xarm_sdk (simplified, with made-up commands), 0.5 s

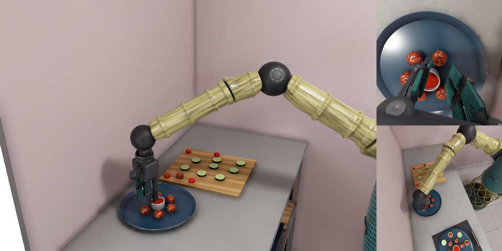R 915 7 870, 0 -1 -100, 91 -41 0, 37. Base. Camera 383 1049 1659, 31 -86 -41, -94 -33 -1
arm.set_servo_cartesian([914.8, 7.3, 869.7, -180.0, 0.5, 65.5])
arm.set_gripper_position(279)
base.move(0.0, 0.0, 0.0)

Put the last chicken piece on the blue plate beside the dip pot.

arm.set_servo_cartesian([897.0, -117.3, 879.5, -179.9, 0.5, 44.3])
